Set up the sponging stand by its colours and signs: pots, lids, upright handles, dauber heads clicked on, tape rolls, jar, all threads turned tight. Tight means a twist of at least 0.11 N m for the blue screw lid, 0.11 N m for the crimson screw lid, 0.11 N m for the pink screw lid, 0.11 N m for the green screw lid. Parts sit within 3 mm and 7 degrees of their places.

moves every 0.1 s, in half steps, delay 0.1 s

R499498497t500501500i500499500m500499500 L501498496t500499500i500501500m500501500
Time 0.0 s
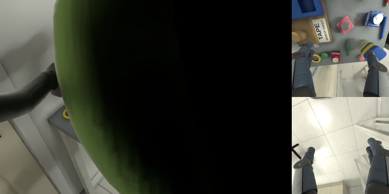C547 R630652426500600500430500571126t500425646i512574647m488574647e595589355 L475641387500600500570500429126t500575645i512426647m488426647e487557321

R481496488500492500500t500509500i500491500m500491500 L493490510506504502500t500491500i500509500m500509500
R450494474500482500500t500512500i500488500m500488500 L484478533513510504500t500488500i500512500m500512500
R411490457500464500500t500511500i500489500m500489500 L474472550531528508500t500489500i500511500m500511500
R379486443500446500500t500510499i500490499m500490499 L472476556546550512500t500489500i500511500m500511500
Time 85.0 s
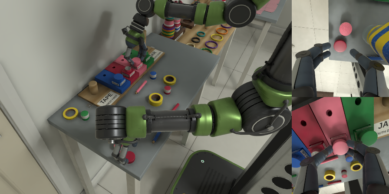C547 R492655454504600503571495570030t500475645i512522646m488522646e584585439 L490661341498600498552502585047t500533645i512469646m488468646e567596333

R501498498t500514496i500488496m500488497
R501494498499498502500t500505499i500496499m500496499
R501494498499482502500t500499500i500501500m500501500
R503494499500462500500t500498500i500502500m500502500
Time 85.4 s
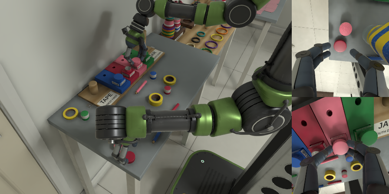C547 R492654454504600503569495572032t500474645i512523647m488523646e584585439 L490661341498600498552502585047t500533645i512469646m488468646e567596333

R503496499500432500500t500497500i500503500m500503500
R504498501502406501500t500497500i500503500m500503500
R504498499500386500500
R503498499500374500500t500500499
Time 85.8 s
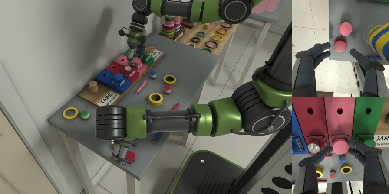C547 R492654454502600506530494595039t500471645i512527647m488526647e578581441 L490661341498600498552502585047t500533645i512469646m488468646e567596333

R503496499498366499500t500500499i500502500m500502500
R504496499498364499500t500499500m500502500
R504496499498362499500t500499501
R507496498498362499500
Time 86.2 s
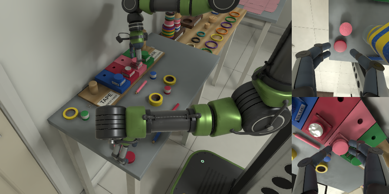C547 R492654454497600506456494590041t500470645i512529647m488528647e566572444 L490661341498600498552502585047t500533645i512469646m488468646e567596333

R505496497498362499500m500501500
R506496500499362497500
R504496499501362498500
R506496500501362498500
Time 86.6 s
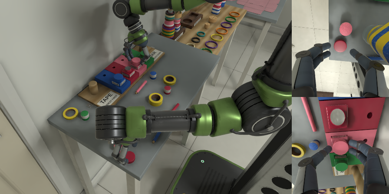C547 R492654454494600502406494533042t500470646i512529647m488529647e557565441 L490661341498600498552502585047t500533645i512469646m488468646e567596333

R504496499501362498500
R506498502501362498500
R504496501502362501500
R506498502502362501500
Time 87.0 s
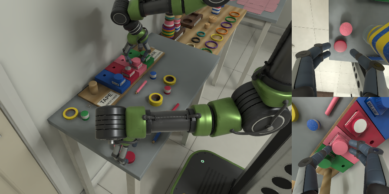C547 R492654454495600496415494448042t500470646i512529647m488529647e561569436 L490661341498600499552502585047t500533645i512469646m488468646e567596333

R504498501503362499500
R503498503503362499500
R503498503503362499500
R503498503502362501500
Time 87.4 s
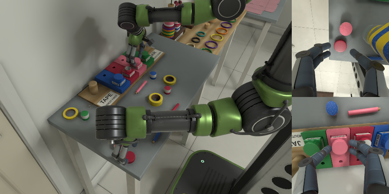C547 R492654454498600494467494406042t500470646i512529647m488529647e571578432 L490661341498600499552502585047t500533645i512469646m488468646e567596333

R504498501502368501500
R504498501502378501500
R501498503502398501500
R501498503501422503500
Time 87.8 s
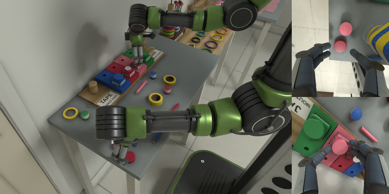C547 R492654454503600494535494407042t500470646i512529647m488529647e582585431 L490661341498600499552502585047t500533645i512469646m488468646e567596333

R501498503501450503500
hold
hold
hold
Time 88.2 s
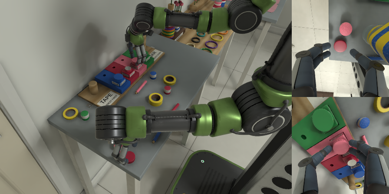C547 R492654455503600496555495417042t500470646i512529647m488529647e585587431 L490661341498600498552502585047t500533645i512469646m488468646e567596333

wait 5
R504498499
hold
hold
hold
Rt500504500i500496500m500496500
Rt500505500i500495500m500495500
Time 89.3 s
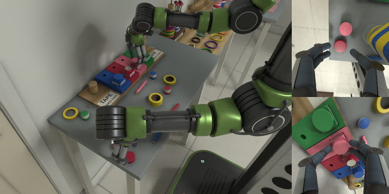C547 R492654455503600496555495417040t500471646i512528647m488528647e586587431 L490661341498600498552502585047t500533645i512469646m488468646e567596333

Rt500505500i500495500m500495500
Rt500505500i500495500m500495500
Rt500503499i500498499m500498499
Rt500511497i500492498m500492498
Rt500518494i500487496m500487496
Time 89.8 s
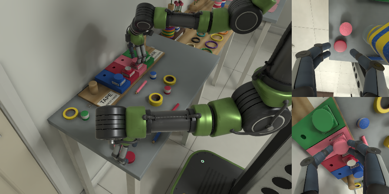C547 R492654455503600496555495417032t500475645i512524647m488525647e586587431 L490661341498600498552502585047t500533645i512469646m488468646e567596333

Rt500520492i500485495m500485495
R502500501500502500500i500484495m500484495
R502500501500514500500t500518493m500483495
R504502501500532500500
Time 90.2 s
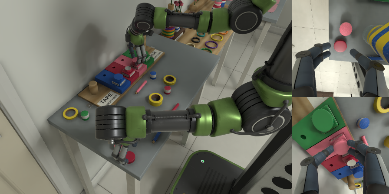C547 R492654455503600495553495415030t500477644i512524646m488525646e585587431 L490661341498600498552502585047t500533645i512469646m488468646e567596333

R504502501500556500500
R504502499500576500500
R504502499500600500500
R504502499500616500500
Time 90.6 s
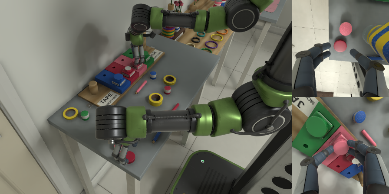C547 R492654455501600494518494402030t500476645i512524646m488524646e580584431 L490661341498600498552502585047t500533645i512469646m488468646e567596333

R504502499500628500500
R504500499501634498500
R504500499501636498500
R504500499501636498500
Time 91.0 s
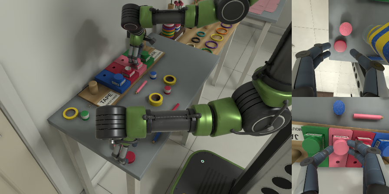C547 R493655454496600495439494421030t500476645i512523646m488524646e569576433 L490661341498600498552502585047t500533645i512469646m488468646e567596333

R504500499501636498500
R504500499501636498500
R504500499499636497500
R504500499498636499500
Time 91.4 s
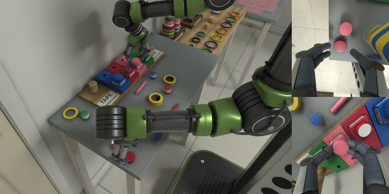C547 R492655454494600499403494475030t500476644i512523646m488523646e558567437 L490661341498600499552502585047t500533645i512469646m488468646e567596333

R504500499498636499500
R504500499498638499500
R504500499498638499500
R504500499496638499500
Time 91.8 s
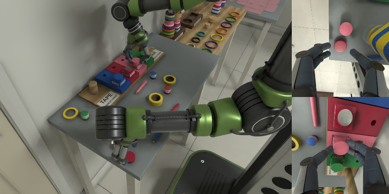C547 R492655454495600504413494549030t500476644i512523646m488523646e558565442 L490661341498600499552502585047t500533645i512469646m488468646e567596333

R503500499496636501500
R503500499497636501500
R503500499497636501500
R503500499497638501500
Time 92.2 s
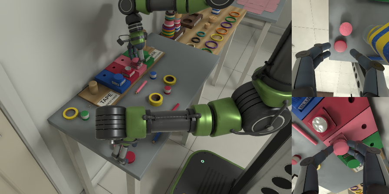C547 R492655454500600507480493598030t500476644i512523646m488523646e568574444 L490661341498600499552502585047t500533645i512469646m488468646e567596333

R502500501497638503500
R502500501497638503500
R502500501499636504500
R502500501499634504500
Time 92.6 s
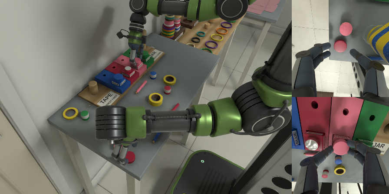C547 R492655454504600505546493589030t500476644i512523646m488523646e580583441 L490661341498600499552502585047t500533645i512469646m488468646e567596333

R502500501499624504500
R502500501499610504500
R502500501499588504500
R502500501499566504500
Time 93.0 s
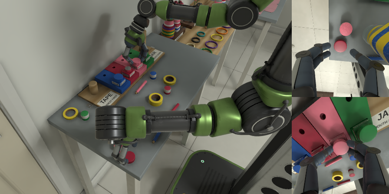C547 R492655454506600502591494540030t500476644i512523646m488522646e587587437 L490661341498600499552502585047t500533645i512469646m488468646e567596333

R501498503501542503500
hold
R501498503
hold
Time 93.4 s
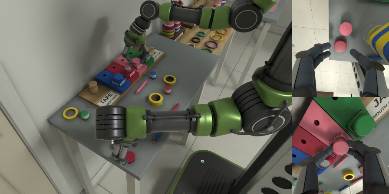C547 R492655454505600501596495529030t500476644i512523646m488522646e589588436 L490661341498600498552502585047t500533645i512469646m488468646e567596333

hold
hold
R502498501500516500500
R504498501500528500500
R504498501500538500500
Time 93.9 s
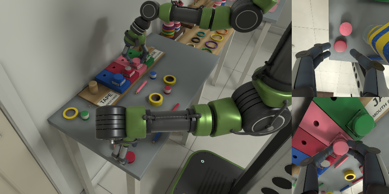C547 R492655454505600501598495521030t500476644i512523646m488523646e590588436 L490661341498600498552502585047t500533645i512469646m488468646e567596333

R502498501500540500500
R502498501500530500500
hold
hold
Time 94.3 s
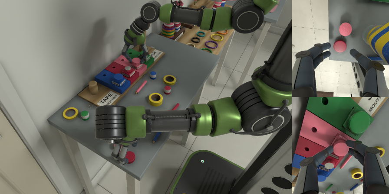C547 R492655455505600500600495507029t500476644i512521646m488524647e590589435 L490661341498600498552502585047t500533645i512469646m488468646e567596333

hold
Rt500518495i500488496m500483494
hold
L503510499
L504528499498500499500
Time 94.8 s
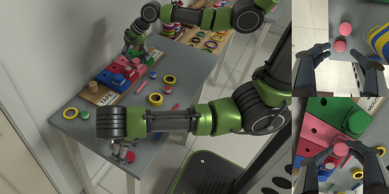C547 R492655455505600500600495506029t500476645i512521646m488524647e590589435 L490661341498600498552502585047t500533645i512469646m488468646e567596333

L504540499
L504540499
L503530499
hold
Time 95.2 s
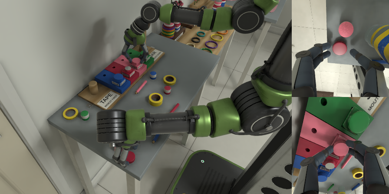C547 R492655455505600500600495506029t500476645i512521646m488524647e590589435 L490667341499600498552503585047t500533645i512469646m488468646e566596333

hold
hold
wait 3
Rt500509497i500494498m500491497 Lt500496500i500505500m500504500
Rt500499500i500499500m500499500
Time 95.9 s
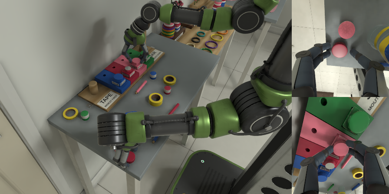C547 R492655455505600500600495506029t500476645i512521646m488524647e590589435 L490669341499600498552503585047t500533645i512469646m488468646e566596333

Rt500498500i500501500m500501500 Lm500504500
Rt500498500i500503500m500502500 Lt500496500i500504500m500504500
Rt500497500i500504500m500504500 Li500504500m500504500
R503500497t500494500i500508500m500506500 Lt500496501i500504501m500504501
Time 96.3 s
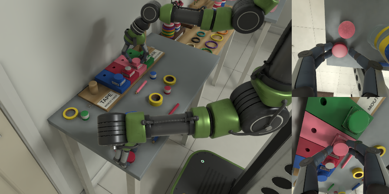C547 R492655455505600500600495505035t500473645i512524646m488526647e590589435 L490669341499600498552503585037t500528645i512474646m488473646e566596333

Rt500493500i500508500 Lt500501500i500499500m500504500
Ri500506500m500503500 Li500499500m500504500
Rt500499501 Lt500496499i500504499m500502499
R502498501 Lt500487497i500510498m500507498
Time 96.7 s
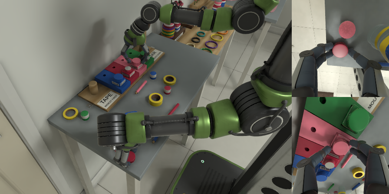C547 R492655454505600500600495505048t500467645i512532646m488532647e590589435 L490669341499600498552503585035t500528645i512475647m488476647e566596333

hold
Lt500490497i500508498m500506498
R506484500500498500500 L508486500t500489497i500510497m500508498
R514462496500494500500 L517460499500496500500t500488496i500511496m500509497
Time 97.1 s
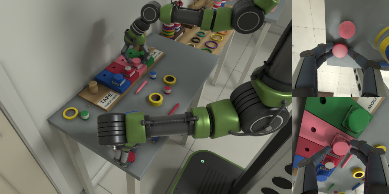C547 R492655454505600500600495505047t500468646i512532646m488532647e590589435 L490669341499600498552503585032t500525645i512476647m488476646e567596333

R541446490499478502500 L541434496500488500500
R579446476499452502500 L574412492500476500500i500511497
R615460467499426504500 L599404506500462500500t500487496i500512497m500510497
R638476460497406503500 L609402534500450500500t500485495i500513496m500511497
